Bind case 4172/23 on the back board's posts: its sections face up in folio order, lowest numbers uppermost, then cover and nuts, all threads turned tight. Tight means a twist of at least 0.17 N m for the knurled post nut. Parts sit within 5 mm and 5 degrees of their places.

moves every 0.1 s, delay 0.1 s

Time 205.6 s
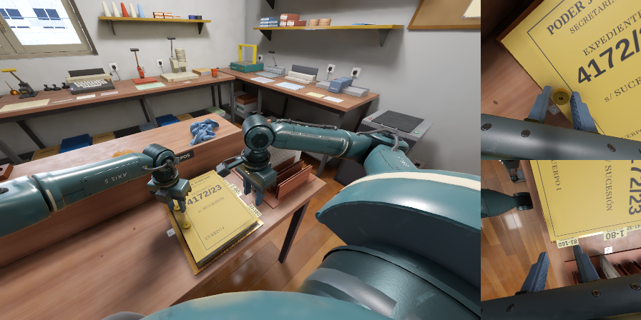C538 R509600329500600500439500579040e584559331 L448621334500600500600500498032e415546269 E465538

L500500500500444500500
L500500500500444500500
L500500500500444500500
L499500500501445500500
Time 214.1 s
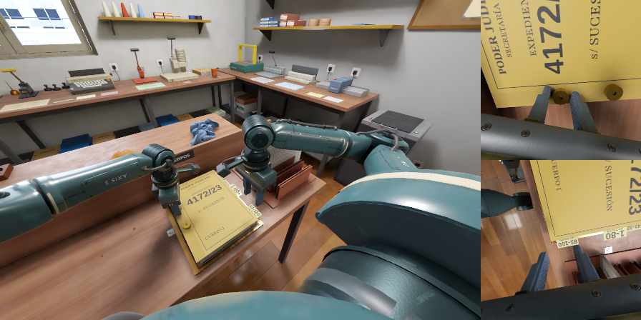C538 R509600329500600500439500579040e584559331 L448621333501600500551499414032e415548269 E465538

L500500500500445500500
L500500500500444499500
L500500500500444499500
L499500500500444500500
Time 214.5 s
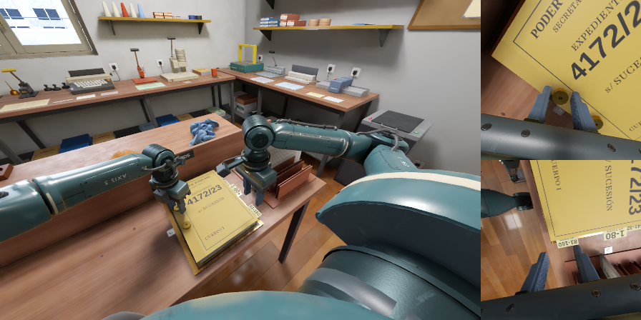C538 R509600329500600500439500579040e584559331 L448621333501600500597499478032e415548269 E465538

L500500500500445500500e502494502
L500500500500444500500
L500500500500444500500
L500500500500444500500
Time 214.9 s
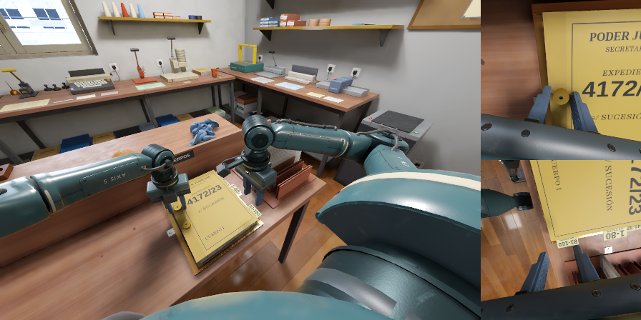C538 R509600329500600500439500579040e584559331 L448621333501600500584499555032e415546269 E465538

L500500500500445500500
L500500500500443500500
L500500500500444500500
L500500500500444500500
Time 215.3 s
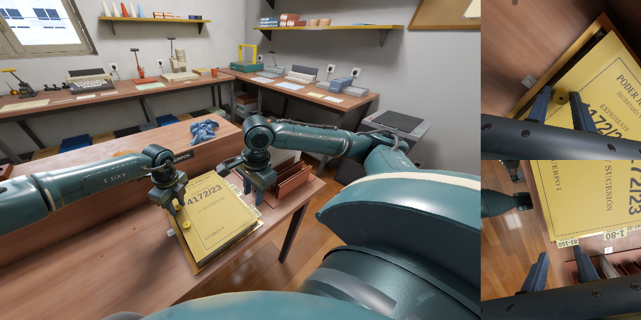C538 R509600329500600500439500579040e584559331 L448621333501600500519500598032e415545269 E465538

L500500500500444500500
L500500500500444500500
L500500500500448500500
L500500500500467500500
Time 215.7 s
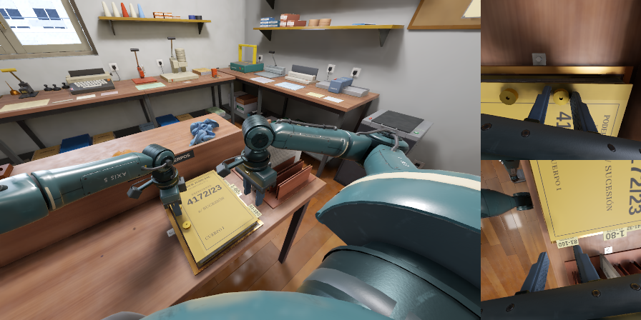C538 R509600329500600500439500579040e584559331 L448621333501600500444501583032e416544269 E465538

L500500500500487499500
hold
L500501500500500500500
hold
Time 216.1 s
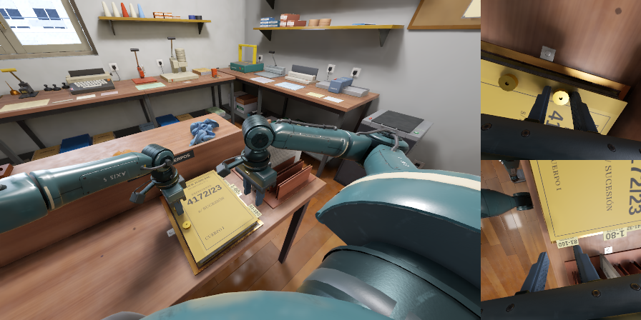C538 R509600329500600500439500579040e584559331 L448621333501600500434501575032e416544269 E465538

hold
L500500500500500500468
hold
hold
hold
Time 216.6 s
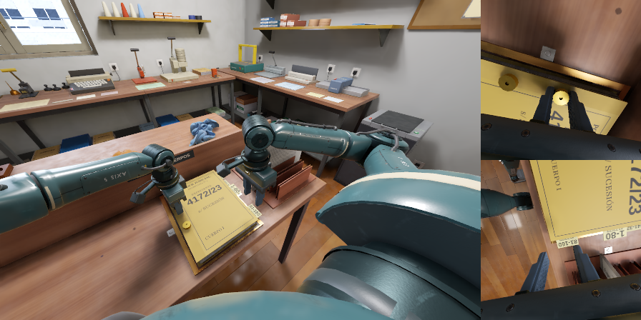C538 R509600329500600500439500579040e584559331 L448621333501600500434501575022e416544269 E465538

L500500500500504500500
L500500500500522500500
L500500500500543500500
L500500500500553500500
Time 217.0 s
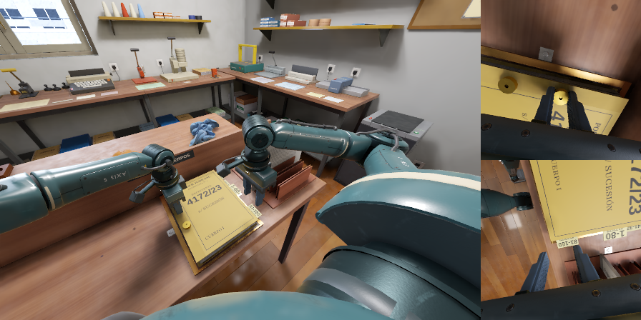C538 R509600329500600500439500579040e584559331 L448621333501600500451501587021e416545269 E465538

L500500500500556500500
L500500500500556500500
L500500500500554500500
L500500500500540500500
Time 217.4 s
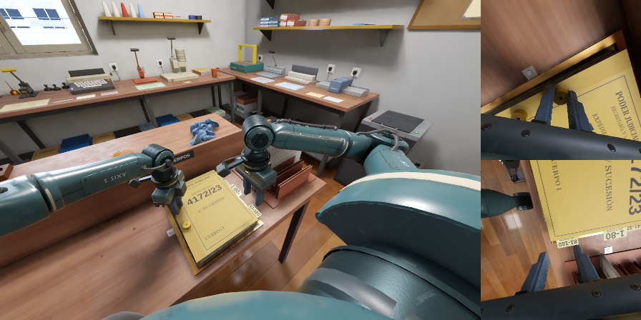C538 R509600329500600500439500579040e584559331 L448621334501600500529500596021e415546269 E465538

L500500500500528500500
L500500500500521500500
L500500500500519500500
L500500500500518500500
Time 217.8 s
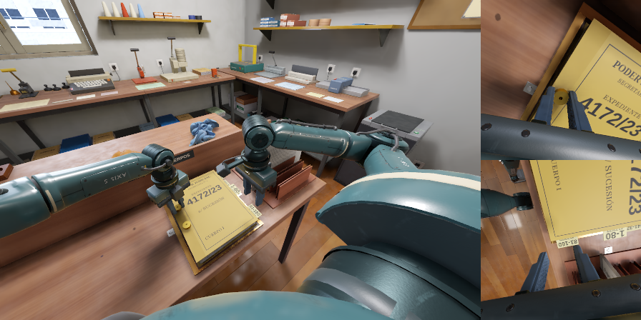C538 R509600329500600500439500579040e584559331 L448621334501600500564500577021e415547269 E465538

L500500500500521500500
L500500500500534500500
L500500499500545500500
L500500499500539500500
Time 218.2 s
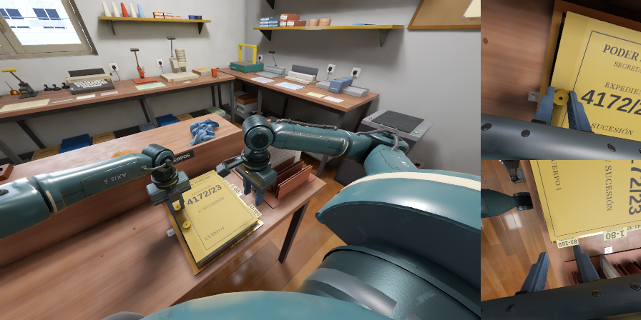C538 R509600329500600500439500579040e584559331 L448621334501600500589499546021e415547269 E465538

L500500499500528500500
L500500499500521500500
L500500499500519500500
L500500499500518500500
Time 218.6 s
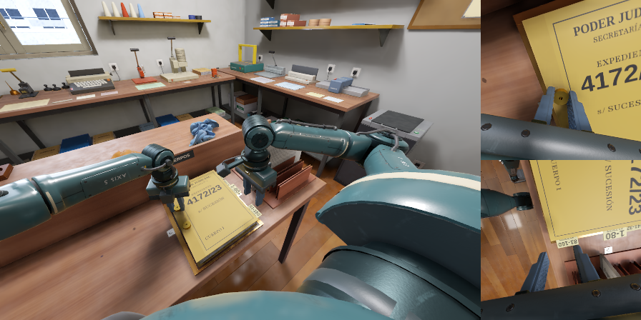C538 R509600329500600500439500579040e584559331 L448621334501600500600499507021e415547269 E465538

L500500499500521500500
L500500499500534500500
L500500499500547500500
L500500499500555500500
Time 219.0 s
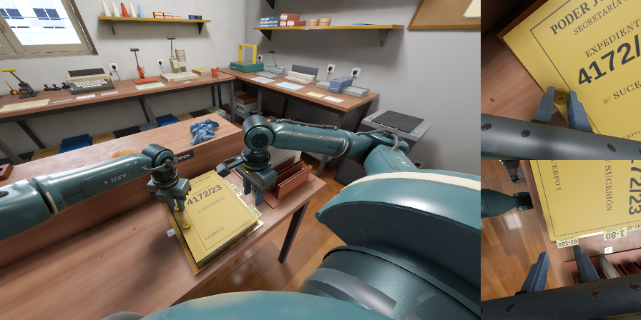C538 R509600329500600500439500579040e584559331 L448621334501600500594499467021e415548269 E465538

L500500500500557500500
L500501500500557500500
L500501500500556500500
L500501500500556500500
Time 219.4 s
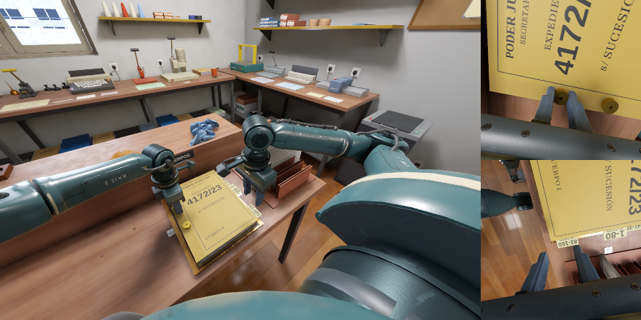C538 R509600329500600500439500579040e584559331 L448621334501600500542499409021e415549269 E465538

L500501500500554500500
L500501500500541500500
L500501500500528500500
L500501500500521500500
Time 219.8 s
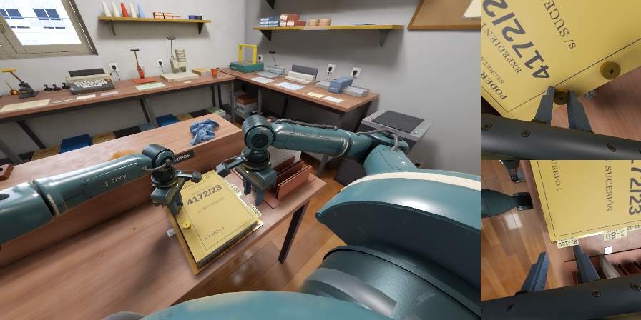C538 R509600329500600500439500579040e584559331 L448621334501600500477500403021e415549269 E465538

L500501500500519500500
L500501500500519500500
L500501500500519500500
L500501500500519500500
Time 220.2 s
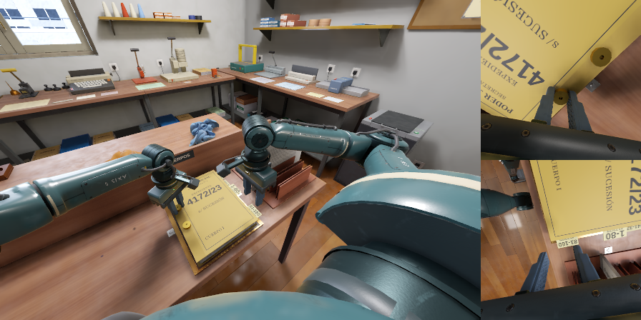C538 R509600329500600500439500579040e584559331 L448621334501600500452500412021e415549269 E465538

L500501500500520500500
L500500500500493500500
hold
hold
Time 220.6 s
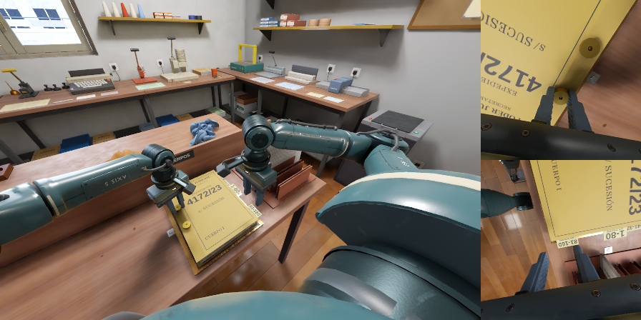C538 R509600329500600500439500579040e584559331 L448621333501600500447500415021e415549269 E465538

hold
hold
L500500500500514500500
L500500500500526500500
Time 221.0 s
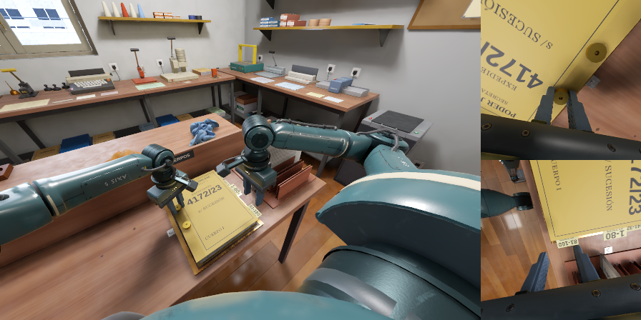C538 R509600329500600500439500579040e584559331 L448621333501600500443500418021e415549269 E465538

L500500500500521500500
L500500500500509500500
hold
hold
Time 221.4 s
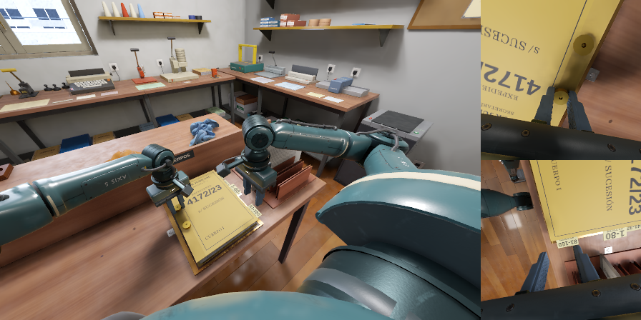C538 R509600329500600500439500579040e584559331 L448621333501600499428501430021e415550269 E465538

hold
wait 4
L500500500500518500500
L500500500500533500500
L500500500500526500500
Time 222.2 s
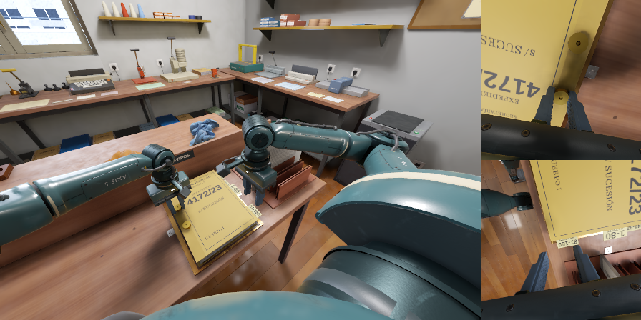C538 R509600329500600500439500579040e584559331 L448621333501600499415501448021e415550269 E465538

L500500500500511500500
L500500500500503500500
hold
L500500500500501500519
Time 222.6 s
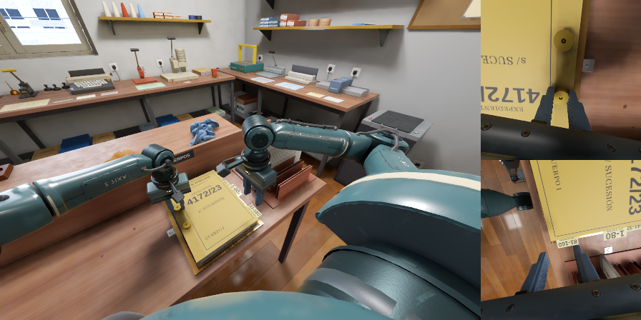C538 R509600329500600500439500579040e584559331 L448621333501600499410501456021e415550269 E465538

hold
hold
hold
L500498500
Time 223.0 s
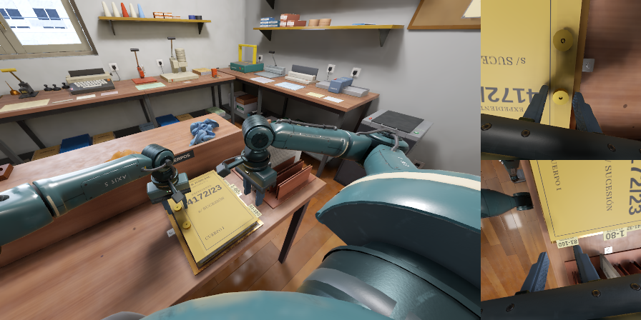C538 R509600329500600500439500579040e584559331 L448621333501600499410501457040e415550269 E465538

L500491500
L501483499500499500500
L505482493500495500500
L511486486500491500500
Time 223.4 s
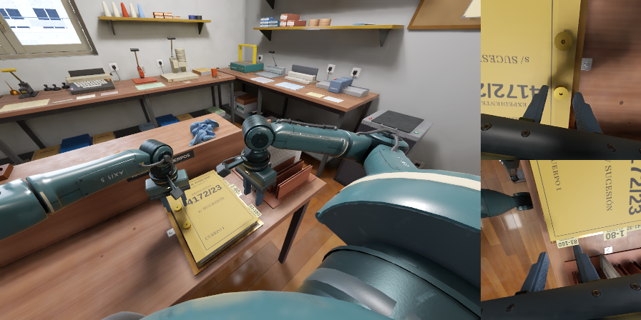C538 R509600329500600500439500579040e584559331 L449616332501600500411501454040e413547268 E465538

L516492478500486500500
L520498473500483500496
L520503473500482500500
L518506477499485500500
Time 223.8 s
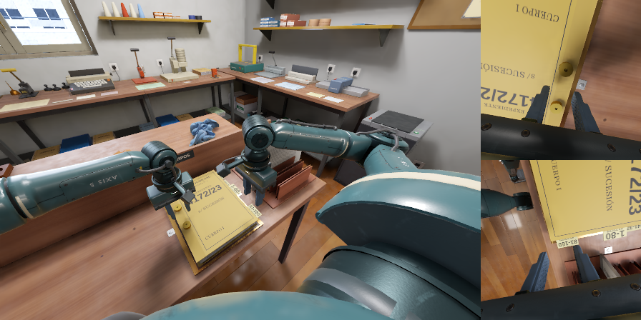C538 R509600329500600500439500579040e584559331 L457614322501600500423501436036e409544266 E465538

L512510485499490500500
L506514493500495499500
L502515497500498499500
L500512499
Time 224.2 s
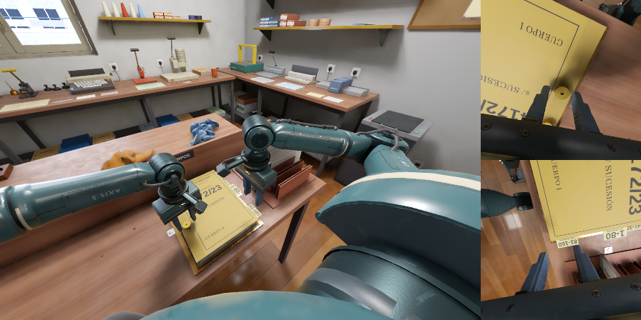C538 R509600329500600500439500579040e584559331 L460619318501600500430501428036e409547266 E465538

L500506500
hold
L500500500
L500500500500500500464
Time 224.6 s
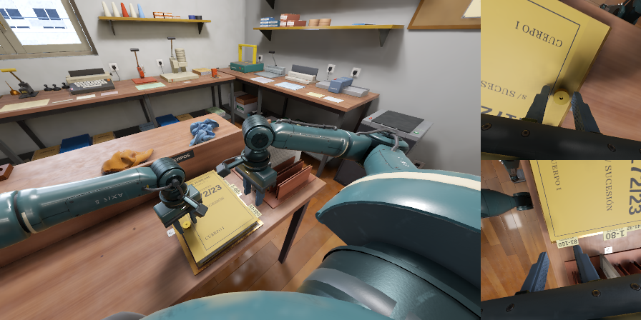C538 R509600329500600500439500579040e584559331 L460620318501600499430501428036e409548266 E465538

hold
hold
hold
hold
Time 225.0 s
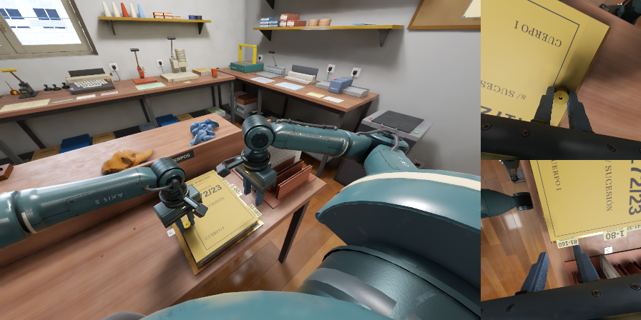C538 R509600329500600500439500579040e584559331 L460621318501600499430500428022e409548266 E465538

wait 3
L500500501500519500500
L500500501500535500500
L501500501501528500500
L501500501501512500500
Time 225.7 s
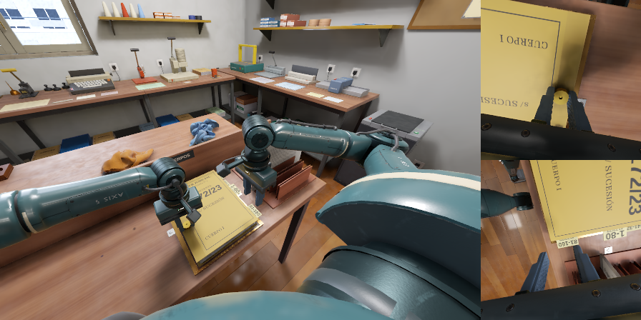C538 R509600329500600500439500579040e584559331 L460621318501600499411501453021e409548266 E465538

hold
hold
L501500501500520500500
L501500501500536500500
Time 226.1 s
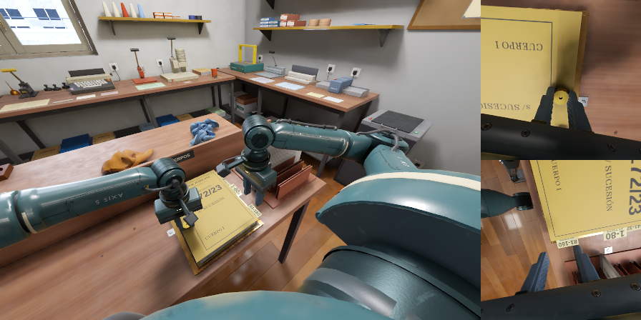C538 R509600329500600500439500579040e584559331 L460621318501600499407501464021e409548266 E465538

L501500501500530500500
hold
hold
hold
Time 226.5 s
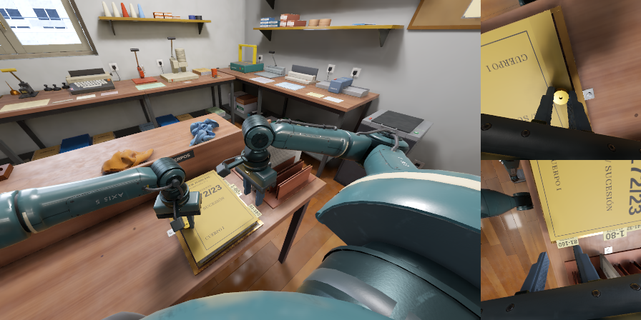C538 R509600329500600500439500579040e584559331 L460621318501600499401501488021e409548266 E465538

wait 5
L500500500500500500500
hold
hold
hold
L500500500500500500519
L501500501500501500500
hold
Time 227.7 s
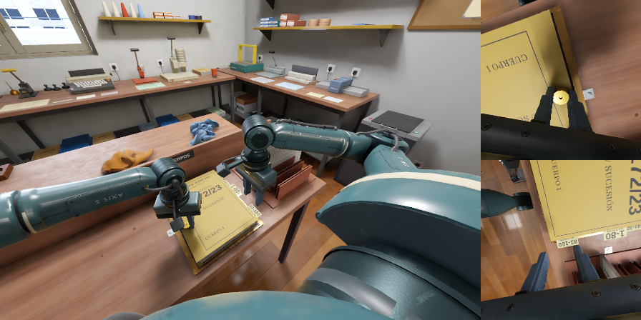C538 R509600329500600500439500579040e584559331 L460621318501600499401501489031e409548266 E465538

hold
L500497500
L500489500
L499482501500499500500
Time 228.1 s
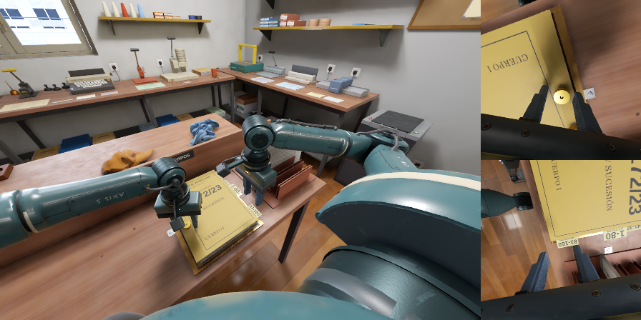C538 R509600329500600500439500579040e584559331 L460619318501600499401501489040e409547266 E465538

L497482503500495500500
L495488506500490500500
L492494511500485500500
L490498513500482500500
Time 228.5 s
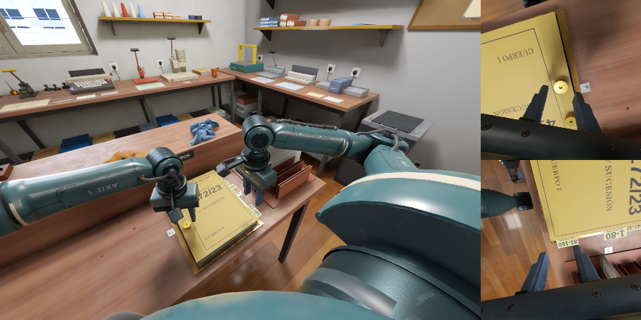C538 R509600329500600500439500579040e584559331 L458613320501600499402501480040e409544266 E465538

L490500513500480500500
L490501513500480500500
L490501513500480500500
L490500514500481500500
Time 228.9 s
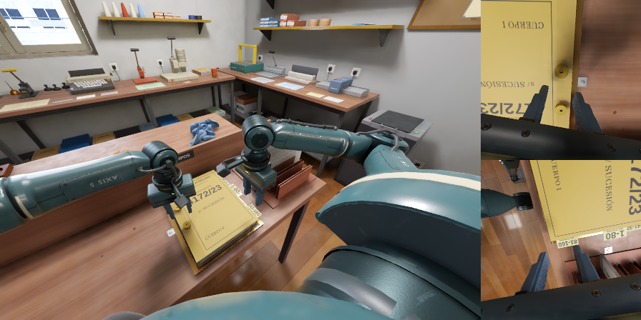C538 R509600329500600500439500579040e584559331 L454613326501600499412501453040e411545267 E465538

L490500514500481500500
L490501513500481500496
L491503511501483500500
L493506509501486500500
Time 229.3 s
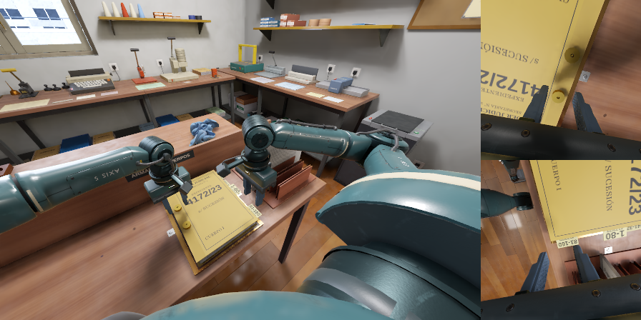C538 R509600329500600500439500579040e584559331 L450614331501600499428500430036e413546268 E465538

L495512506500491500500
L497515503500496500500
L499514502
L500510501
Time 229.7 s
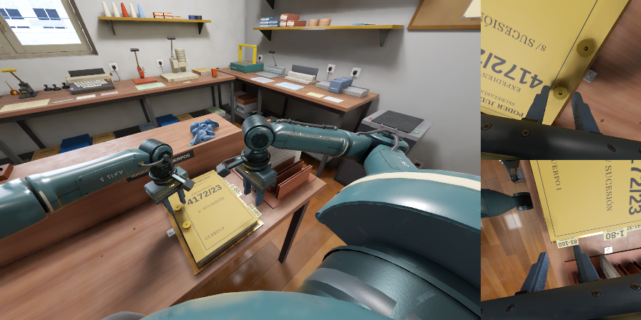C538 R509600329500600500439500579040e584559331 L448618333501600499437500422036e414549268 E465538

L500505500500500500500
hold
L500500500500500500464
hold
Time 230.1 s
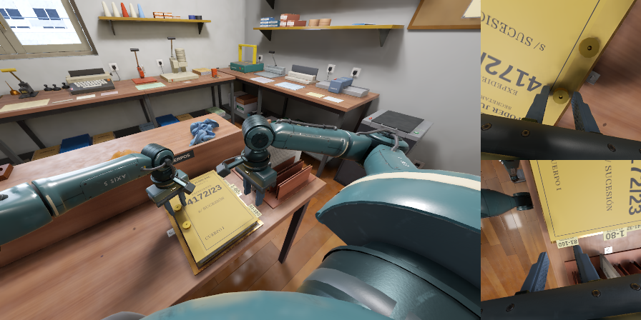C538 R509600329500600500439500579040e584559331 L448620333501600499437501422036e414549269 E465538

hold
hold
hold
hold
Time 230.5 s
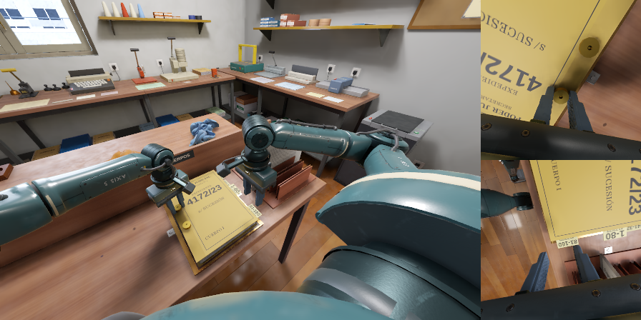C538 R509600329500600500439500579040e584559331 L448621334501600500437501422023e414550268 E465538

L500500500500521500500
L500500500500539500500
L500500500500532500500
hold
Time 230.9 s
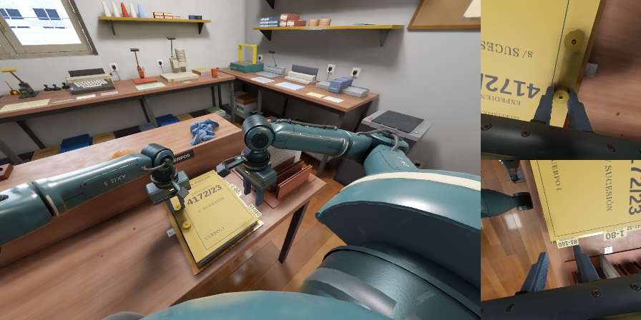C538 R509600329500600500439500579040e584559331 L448621334502600499414501449023e414550269 E465538

hold
hold
L500500500500501500517
hold
hold
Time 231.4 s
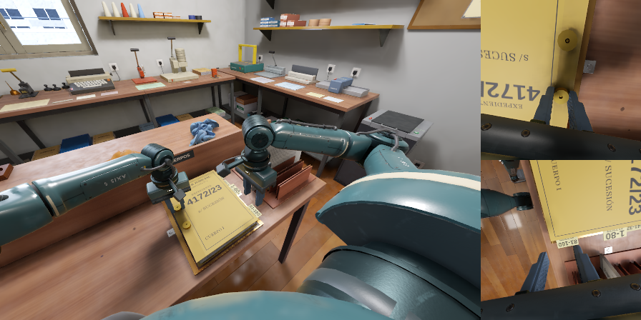C538 R509600329500600500439500579040e584559331 L448621334502600499413501451030e415550269 E465538

hold
hold
hold
L500494499
L500485499
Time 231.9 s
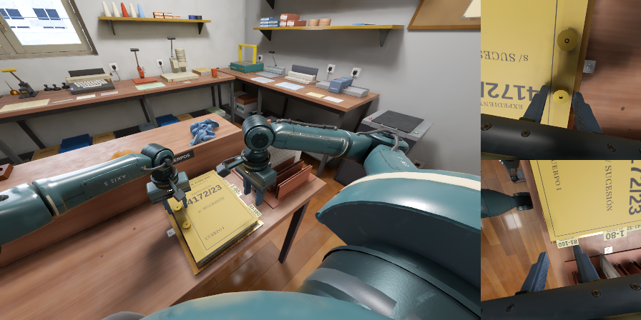C538 R509600329500600500439500579040e584559331 L448620333502600499413501451040e414549268 E465538

L500479492
L499479479
L496481465
L495484452
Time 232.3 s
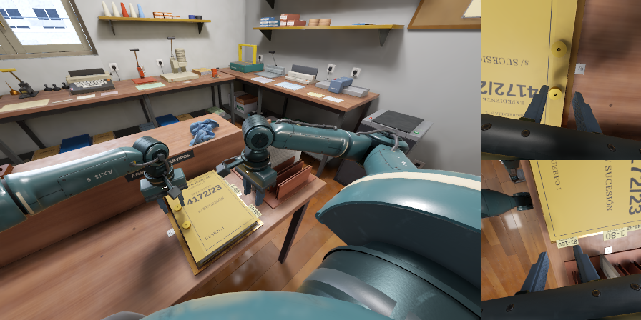C538 R509600329500600500439500579040e584559331 L448611325501600500413501451040e406544264 E465538

L496487446
L496487443
L496487443e471486469
L496487445e475485469
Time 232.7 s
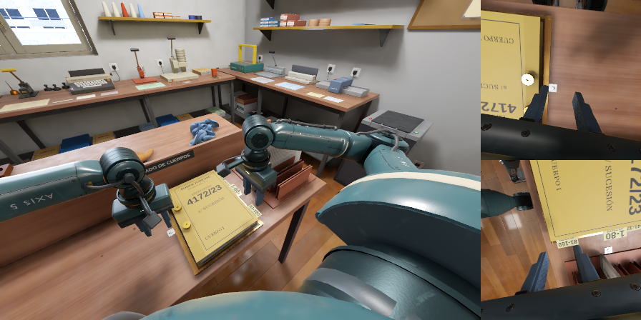C538 R509600329500600500439500579040e584559331 L446605303501600500413501451040e392538251 E465538

L497489450
L497491459
L498493470
L499496479
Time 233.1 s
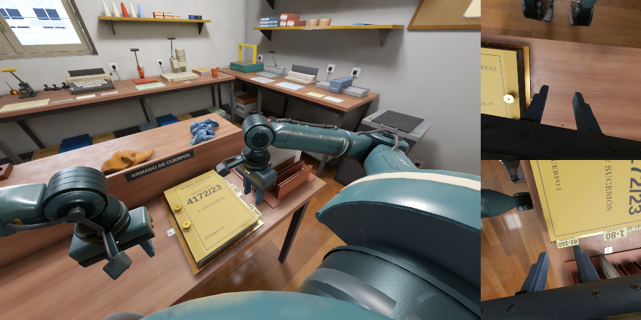C538 R509599329500600500439500579040e584559331 L445601285501600500413501451040e385534241 E465538

L499498489
hold
hold
L500500500
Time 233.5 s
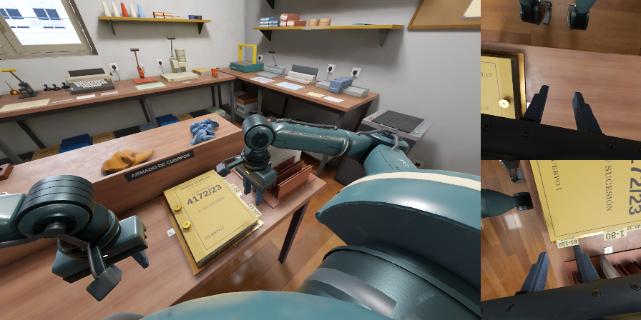C538 R509599329500600500439500579040e584559331 L444600282501600500413501451040e384534239 E465538

hold
hold
hold
hold
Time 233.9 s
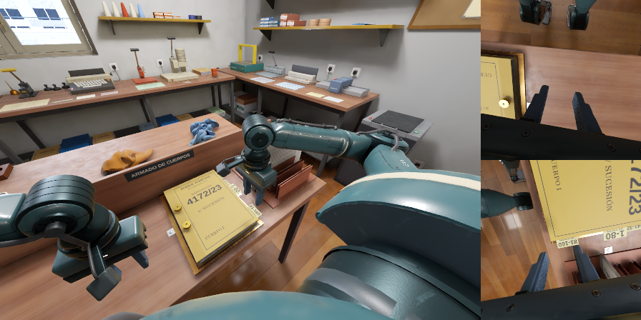C538 R509599329500600500439500579040e584559331 L444600282501600500413501451040e384534239 E465538

hold
hold
hold
hold
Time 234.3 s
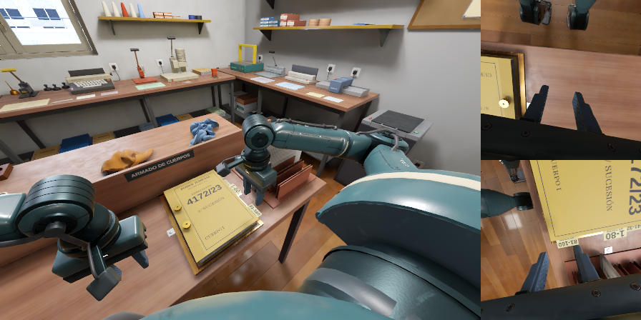C538 R509599329500600500439500579040e584559331 L444600282501600500413501451040e384534239 E465538

done
